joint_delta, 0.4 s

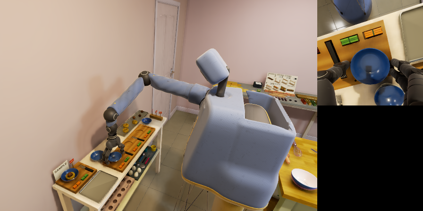R joints 95 16 -111 103 -70 0 108, 689 33 51, -1 0 -100, 37 93 0, 111, tips 0 -68 176, 15 66 178, -15 66 178. Torso joints 774. Base. Camera 74 839 994, 30 -84 -46, -93 -36 5

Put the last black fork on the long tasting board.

R513510508503491514491501t500499500i500500500m500500500 B500500500
